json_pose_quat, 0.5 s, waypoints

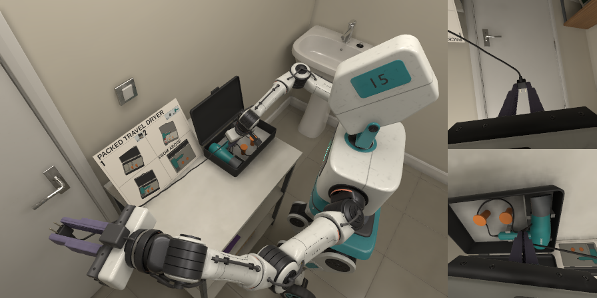R 538 -53 82, 33 -19 -93, 49 87 -1, 3. L 578 672 576, 96 15 -25, -16 99 0, 23. Base. Camera 220 748 1106, 26 -57 -78, -90 -43 2
{"right": {"position": [0.538, -0.053, 0.082], "rotation": [0.186, 0.246, 0.950, -0.051], "gripper": 0.003}, "left": {"position": [0.578, 0.672, 0.576], "rotation": [0.611, -0.061, 0.788, 0.049], "gripper": 0.023}, "base": [0.000, 0.000, 0.000]}

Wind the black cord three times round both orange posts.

{"right": {"position": [0.531, -0.063, 0.038], "rotation": [0.137, 0.184, 0.973, -0.026], "gripper": 0.000}, "left": {"position": [0.569, 0.627, 0.595], "rotation": [0.614, -0.035, 0.788, 0.030], "gripper": 0.000}}
